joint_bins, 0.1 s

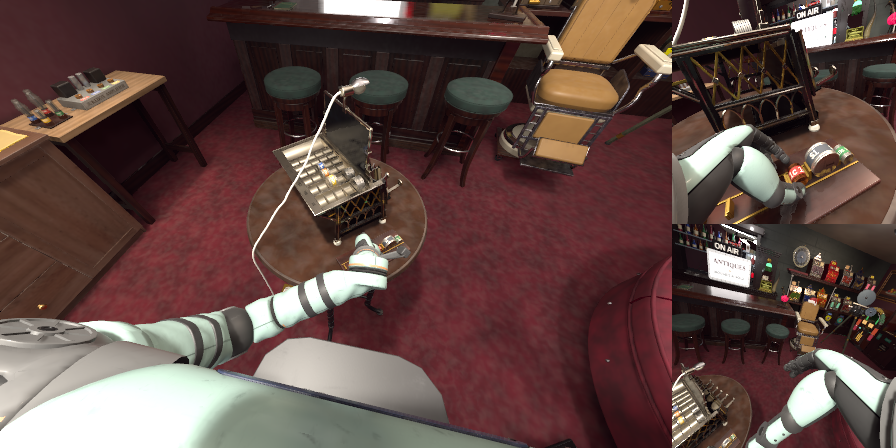R joints 153 74 -81 99 -115 128 -122, 306 -152 666, 27 40 -87, 82 -57 0, 81, tips 13 -10 103, 18 89 104, 3 90 105. L joints 20 4 -51 100 6 -100 141, 427 -29 28, 38 -44 -82, -75 -66 0, 18, tips 13 -18 105, 13 -60 106, 5 -36 62. Torso joints 413. Base. Head 11 52. Camera 69 13 588, 60 12 -79, 19 -98 0

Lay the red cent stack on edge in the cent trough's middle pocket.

128 128 128 128 128 128 128 255 128 128 128 128 128 128 128 128 128 128 128 128 126 127 129 128 52 128 129 128 128 127 128 128 127 128 128 128 128 128 128 128
